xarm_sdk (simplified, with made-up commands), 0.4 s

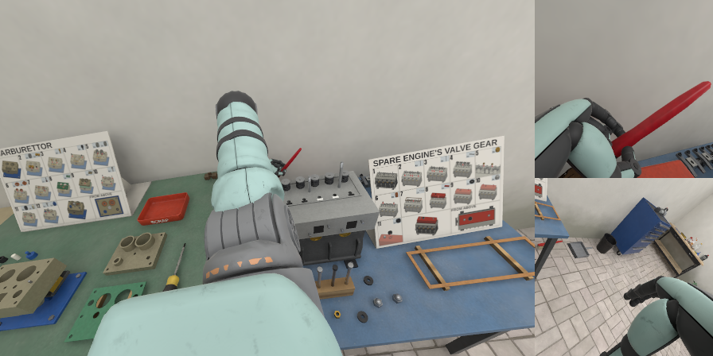R 455 -326 1074, 0 0 -100, 98 21 0, 81, tips 13 -10 103, 18 89 104, 3 90 105. L 204 709 865, 88 -20 -43, -21 -98 3, 3, tips 14 -28 89, 15 -50 91, 5 -38 52. Base. Head 80 39. Camera 81 86 1364, 5 77 -64, 97 -18 -14
right.set_servo_cartesian([455.5, -325.8, 1073.7, 179.9, 0.2, 102.3])
right.set_gripper_position(850)
right.move_thumb(12.7, -10.4, 103.3)
right.move_index(17.8, 89.1, 104.2)
right.move_middle(3.4, 89.6, 105.2)
left.set_servo_cartesian([204.1, 708.6, 865.2, 176.2, -64.3, -8.6])
left.set_gripper_position(35)
left.move_thumb(14.1, -27.9, 89.2)
left.move_index(15.1, -50.0, 91.5)
left.move_middle(5.5, -37.7, 52.2)
base.move(0.0, 0.0, 0.0)
head.move(79.6, 38.6)

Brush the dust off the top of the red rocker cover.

right.set_servo_cartesian([455.7, -326.0, 1073.5, 179.9, 0.1, 102.3])
right.move_thumb(12.6, -10.2, 103.3)
right.move_index(17.8, 89.0, 104.3)
right.move_middle(3.4, 89.4, 105.3)
left.set_servo_cartesian([206.0, 705.0, 849.0, 174.8, -66.2, -9.9])
left.set_gripper_position(0)
left.move_thumb(17.0, -45.9, 78.0)
left.move_index(19.1, -32.7, 80.1)
left.move_middle(5.4, -37.7, 52.3)
base.move(0.0, 0.1, 0.0)
